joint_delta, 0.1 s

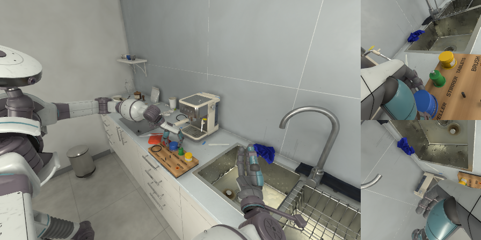R joints 115 91 -111 89 25 54 -117, 682 -590 325, 52 48 70, 47 53 -71, 36, tips 21 30 153, 34 86 155, 9 86 155. L joints 95 30 -82 104 52 -64 42, 722 -72 71, 0 0 -100, -81 58 0, 49, tips 22 -22 153, 33 -91 154, 8 -91 154. Torso joints 488. Base. Camera 218 -811 696, 55 71 -45, 77 -63 -5

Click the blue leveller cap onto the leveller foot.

R500500500500500500499500t500500500m500500500 L498500499501499500501485t503462490i498518496m500518495 B500500500
